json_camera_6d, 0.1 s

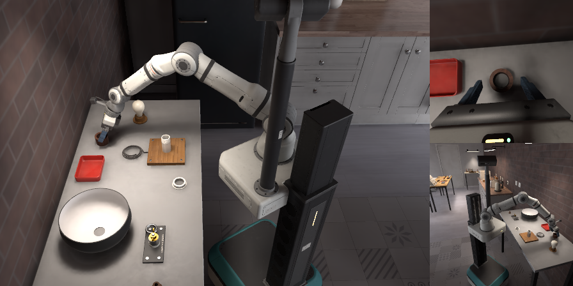R -495 -47 1739, -47 68 57, -6 -66 75, 85. Base. Camera 1191, 2 -75 -67
{"arm": {"position": [-0.495, -0.047, 1.739], "rotation": [-0.879, -0.320, -0.352, -0.057, -0.664, 0.746], "gripper": 0.085}, "base": [0.000, 0.000, 0.000]}

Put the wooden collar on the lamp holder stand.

{"arm": {"position": [-0.498, -0.043, 1.743], "rotation": [-0.879, -0.321, -0.353, -0.057, -0.664, 0.745], "gripper": 0.072}, "base": [0.000, 0.000, 0.000]}
